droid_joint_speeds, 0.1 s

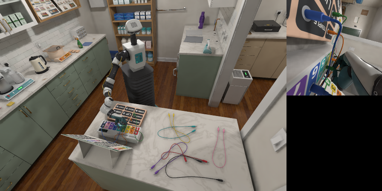R joints 26 45 78 85 -50 -117, 623 -469 972, 86 -23 -46, 26 97 0, 0, tips 15 39 105, 19 55 109, 7 45 63, -10 43 56, -22 42 51. Torso joints 366. Base. Camera 1292 -550 1898, -67 30 -68, 48 87 -9

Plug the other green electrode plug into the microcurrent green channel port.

[0.00, 0.00, 0.00, 0.00, 0.00, 0.00, 1.00, 0.000, 0.000, 0.000, 0.000, 0.000, 0.000, 0.000, 0.000, 0.000, 0.000, 0.000, 0.000, 0.000, 0.000, 0.000, 0.000, 0.000, 0.000, 0.00]
